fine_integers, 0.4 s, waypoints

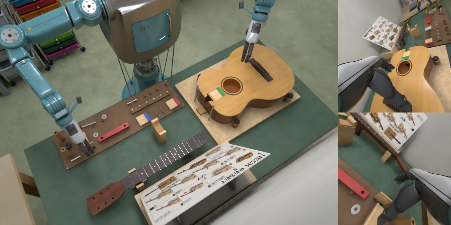R 430 -511 98, 0 1 -100, 100 0 0, 96, tips 15 -12 123, 23 106 124, 6 106 125. L 461 303 229, 0 0 -100, -71 71 0, 96, tips 15 12 123, 21 -106 124, 4 -106 125. Base. Camera 919 -389 1089, -38 24 -89, 52 85 0
43030,-51055,9775,-22142,-22228,-129,9600,1486,-1242,12292,2341,10575,12413,635,10638,12512,46079,30277,22910,-12028,29009,64,9600,1516,1196,12310,2120,-10565,12424,409,-10619,12530,0,0,0

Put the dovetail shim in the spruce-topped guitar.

43073,-50981,9185,-22143,-22227,-129,7456,1489,239,12379,2331,8659,12524,630,9111,12514,46084,30346,22932,-12029,29009,64,9600,1516,1196,12310,2121,-10565,12424,409,-10619,12530,-27,-17,-2
